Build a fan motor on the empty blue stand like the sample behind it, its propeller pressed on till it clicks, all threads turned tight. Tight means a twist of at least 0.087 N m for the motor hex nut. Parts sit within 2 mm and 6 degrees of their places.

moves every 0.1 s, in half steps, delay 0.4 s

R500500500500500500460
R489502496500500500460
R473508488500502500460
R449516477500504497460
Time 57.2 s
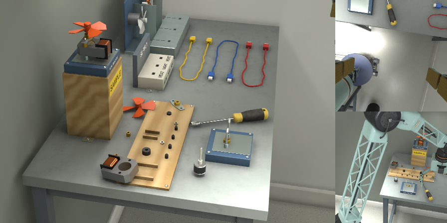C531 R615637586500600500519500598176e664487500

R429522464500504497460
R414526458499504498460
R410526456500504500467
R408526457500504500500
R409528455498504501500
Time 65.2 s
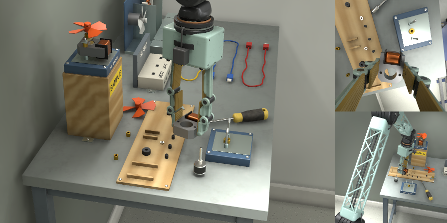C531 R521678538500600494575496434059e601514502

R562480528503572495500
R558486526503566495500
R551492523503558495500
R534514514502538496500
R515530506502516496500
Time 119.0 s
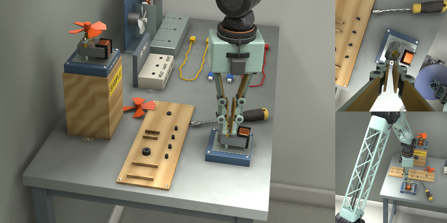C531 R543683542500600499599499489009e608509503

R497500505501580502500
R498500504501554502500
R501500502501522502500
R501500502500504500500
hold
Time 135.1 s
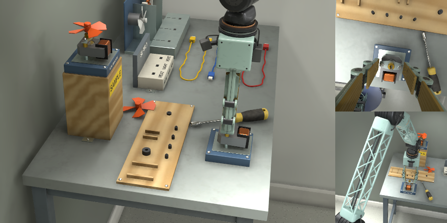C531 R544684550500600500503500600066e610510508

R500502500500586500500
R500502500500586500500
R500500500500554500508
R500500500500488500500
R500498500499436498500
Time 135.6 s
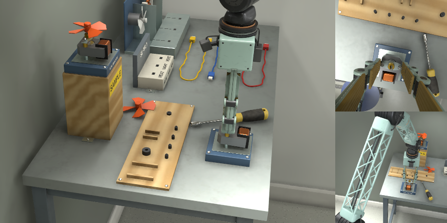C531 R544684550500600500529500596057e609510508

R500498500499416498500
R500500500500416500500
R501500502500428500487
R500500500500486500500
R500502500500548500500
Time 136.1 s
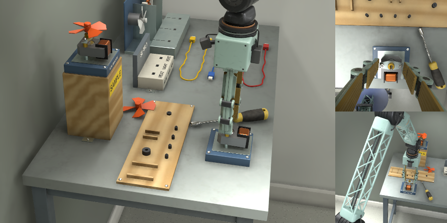C531 R544684550500600500515500599066e609510508

R502502499500578500500
R500502500500584500500
R500500500500586500508
R500500500500542500500
R500498500500474500500
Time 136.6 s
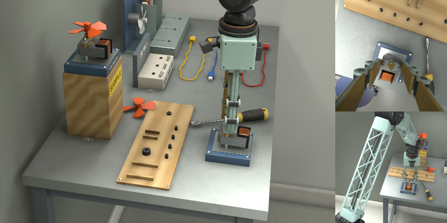C531 R544684550500600500516500599058e609510508

R500498500500430500500
R500498500500416500500
R500500500500414500500
R500500500500426500500
R500500500500458500500
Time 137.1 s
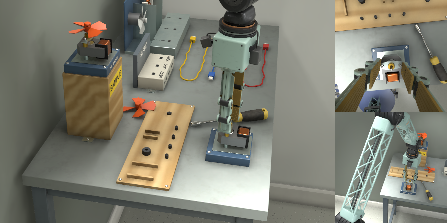C531 R544684550500600500528500596062e609510508

R500500500500486500500
hold
hold
R500500500500536500487
R500502500500570500500
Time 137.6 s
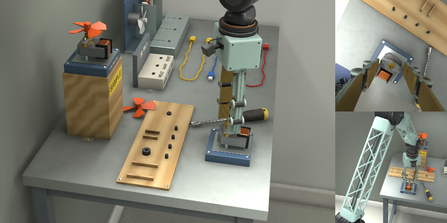C531 R544684550500600500477500597066e609510508

R500502500500584500500
R500500500500584500500
R500500500500582500508
R500500500500540500500
R500500500500474500500
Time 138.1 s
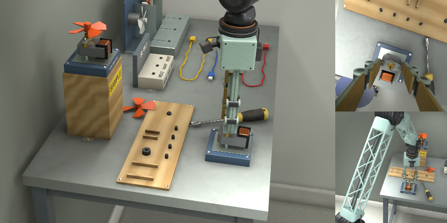C531 R544684550500600500518500598058e609510508

R500498500500430500500
R500498500500416500500
R500500500500416500500
R500500500500438500487
R500500500500498500500
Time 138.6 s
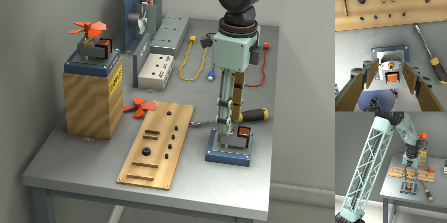C531 R544684550500600500527500596066e609510508

R500502500500556500500
R500502500500582500500
R500502500500586500500
R500502500500580500508
R500500500500528500500
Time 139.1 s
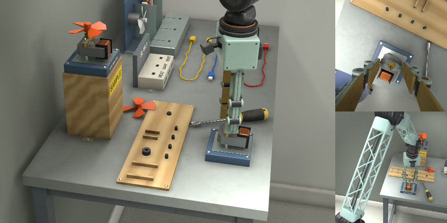C531 R544684550500600500504500600057e609510508

R500500500500464500500
R500498500500426500500
R500498500500416500500
R500498500500416500500
R500500500500448500487
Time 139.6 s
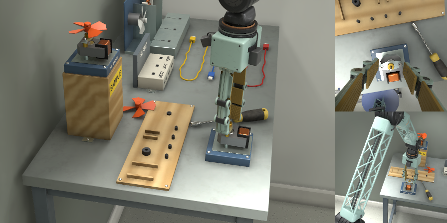C531 R544684550500600500545500589066e609510508

R500502500500512500500
R500502500500564500500
R500502500500582500500
R500502500500584500500
R500500500500574500508
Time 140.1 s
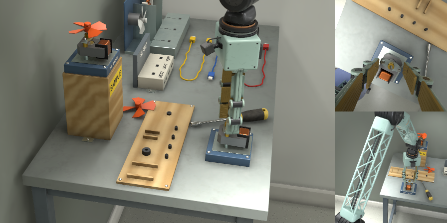C531 R544684550500600500493500600062e609510508

R500500500500516500500
R500498500500454500500
R500498500500422500500
R500498500500414500500
R500500500499416498487
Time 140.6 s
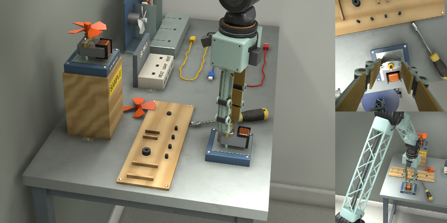C531 R544684550500600501551500586055e609510507

R500502500499460498500
R500502500500526500500
R500502500500570500500
R500500500500582500500
R500500500500584500500
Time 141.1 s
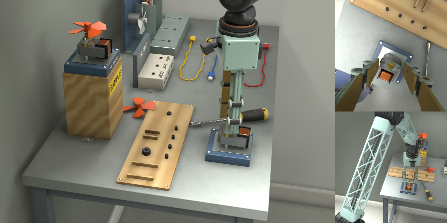C531 R544684550500600500486500599066e609510508

R500500500500564500508
R500500500500502500500
R500498500500444500500
R500498500500420500500
R500500500500416500500
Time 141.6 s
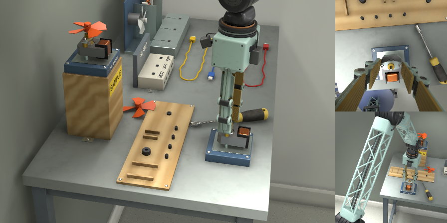C531 R544684550500600500550500587056e609510508

R500500500500420500487
R500500500500472500500
R500500500500538500500
R500502500500576500500
R500502500500584500500
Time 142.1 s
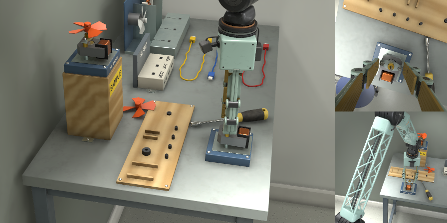C531 R544684550500600500488500599066e609510508

R500502500500586500500
R500502500500554500508
R500500500500490500500
R500498500500438500500
R500498500500418500500
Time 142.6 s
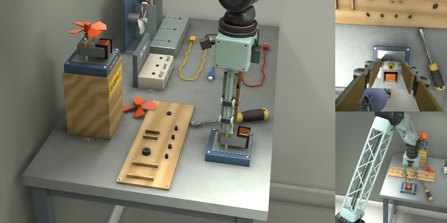C531 R544684550500600500543500590056e609510508

R500500500500414500500
R500500500500426500487
R500500500500486500500
R500502500500548500500
R500502500500580500500
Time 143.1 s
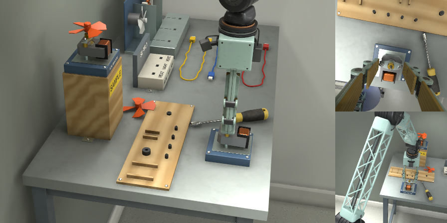C531 R544684550500600500499500600066e609510508

R500502500500586500500
R500502500500584500508
R500500500500542500500
R500500500500476500500
R500498500500430500500
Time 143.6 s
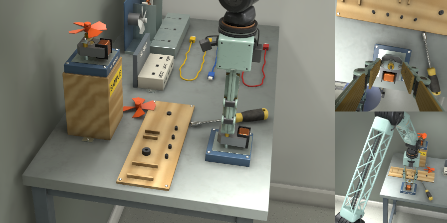C531 R544684550500600500532500595057e609510508

R500498500500416500500
R500500500500414500500
R500500500500426500500
R500500500500458500500
hold
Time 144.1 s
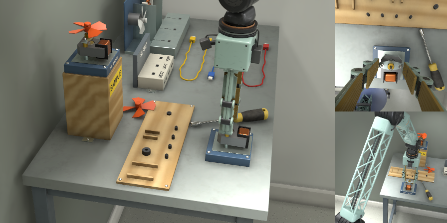C531 R544684550500600500512500599066e609510508

hold
R500502500500536500487
R500502500500570500500
R500502500500584500500
R500502500500584500500
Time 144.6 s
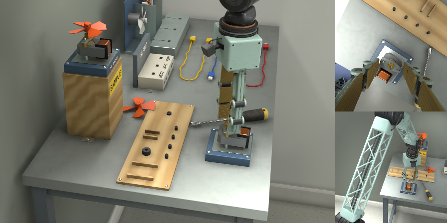C531 R544684550500600500477500597066e610510508

R500502500500582500508
R500500500500540500500
R500500500500474500500
R500498500500430500500
R500498500500418500500
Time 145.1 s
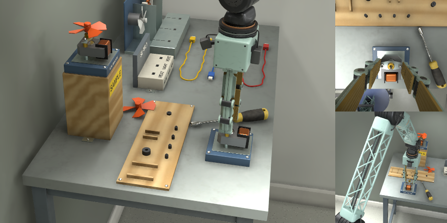C531 R544684550500600500546500589059e609510508

R500500500500416500500
R500500500500436500487
R500500500500500500500
R500500500500558500500
R500502500500582500500
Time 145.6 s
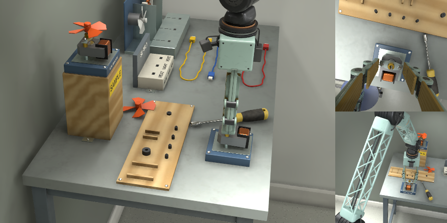C531 R544684550500600500496500600066e609510508

R500502500500584500500
R500502500500580500508
R500500500500530500500
R500500500500464500500
R500498500500424500500
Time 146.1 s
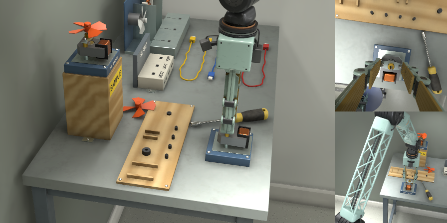C531 R544684550500600501535500594057e609510508

R500498500500416500500
R500500500500416500500
R500502500500448500487
R500502500500512500500
R500500500500564500500
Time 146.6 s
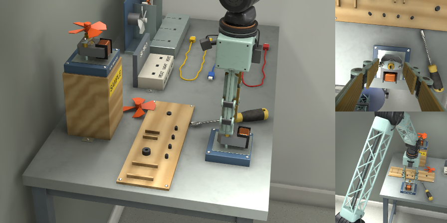C531 R544684550500600500509500600066e610510508

R500500500500584500500
R500500500500586500500
R500500500499572498508
R500500500499514498500
R500500500500454500500
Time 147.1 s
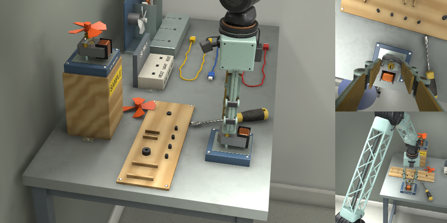C531 R544684550500600501523500597058e609510508

R500500500500422500500
R500500500500416500500
R500500500500416500487
R500500500500460500500
R500500500500526500500
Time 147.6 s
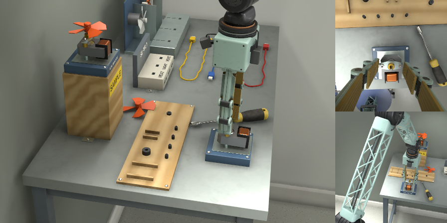C531 R544684550500600500521500598066e609510508

R500502500500570500500
R500502500500584500500
R500502500500586500500
R500502500500566500508
R500500500500504500500
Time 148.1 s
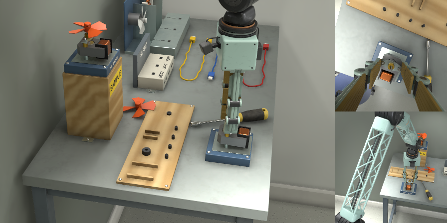C531 R544684550500600500510500600057e609510508

R500500500500444500500
R500500500500418500500
R500498500500414500500
R500498500500420500487
R500500500500472500500
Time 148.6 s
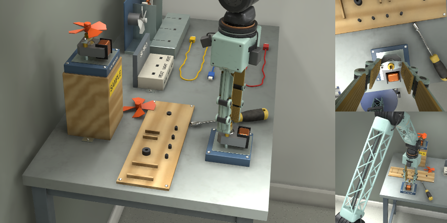C531 R544684550500600500534500594065e609510508

R500502500500538500500
R500502500500576500500
R500502500500584500500
R500500500500584500500
R500500500500552500510
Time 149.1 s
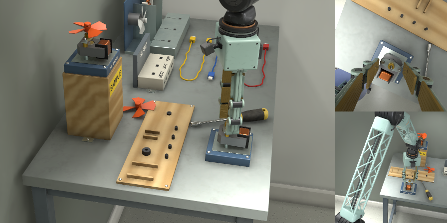C531 R544684550500600500499500600066e609510508

R501500502500486500508
R500500500500436500500
R500498500500418500500
R500500500500416500500
R500500500500426500487
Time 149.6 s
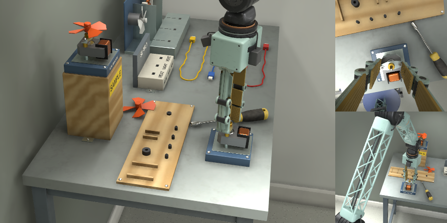C531 R544684550500600500544500590065e609510508

R500500500500484500500
R500502500500548500500
R500502500500580500500
R500502500500586500500
R500502500500586500508
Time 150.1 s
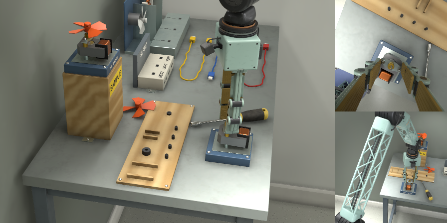C531 R544684550500600500488500599056e609510508

R500500500500544500500
R500500500500476500500
R500500500500430500500
R500498500500418500500
R498498501500416500500
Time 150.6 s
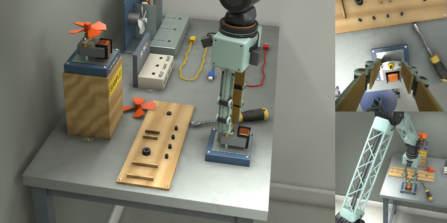C531 R544684550500600500550500587063e609510508

R500500500500426500500
R500502500502458499500
hold
R500498500500500500500
hold
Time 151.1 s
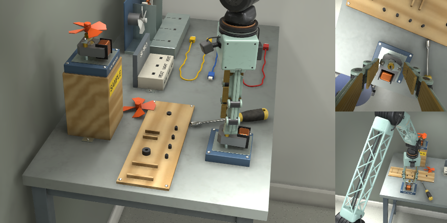C531 R544684550499600500483500599066e610510508

hold
R500502500500534500487
R500502500500570500500
R500502500500584500500
R500502500500584500500
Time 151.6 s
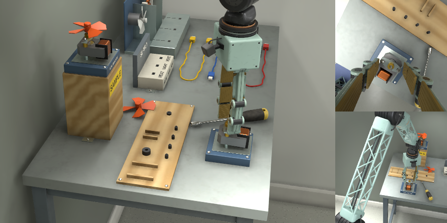C531 R544684550500600500478500597066e609510508

R500502500500582500507
R500500500500540500500
R500500500500474500500
R500500500500430500500
R500500500500418500500
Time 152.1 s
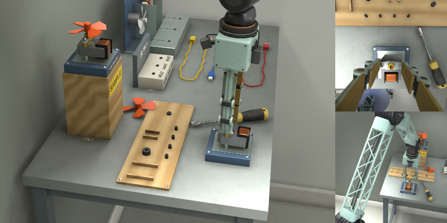C531 R544684550500600500546500589057e609510508

R500498500500416500500
R500500500500436500487
R500500500500498500500
R500502500500558500500
R500502500500582500500
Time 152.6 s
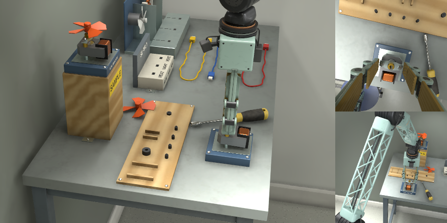C531 R544684550500600500496500600066e609510508

R500502500500584500500
R500502500500580500508
R500500500500528500500
R500500500500462500500
R500500500500424500500
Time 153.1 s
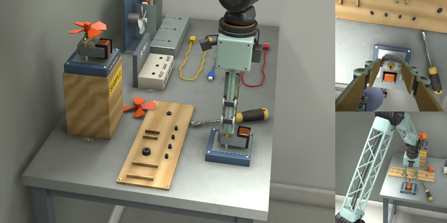C531 R544684550500600500535500594057e609510508

R500500500500416500500
R500500500500416500500
R500500500500448500487
R500500500500514500500
R500502500500564500500
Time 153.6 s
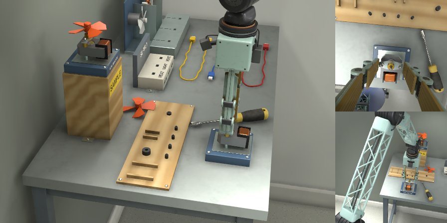C531 R544684550500600500508500600066e609510508

R500500500500582500500
R500502500500584500500
R500502500500574500508
R500500500500516500500
R500500500500452500500
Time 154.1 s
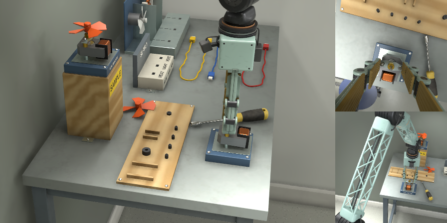C531 R544684550500600500523500597058e609510508

R500500500500420500500
R500500500500416500500
R500500500500416500487
R500500500500460500500
R500500500500526500500
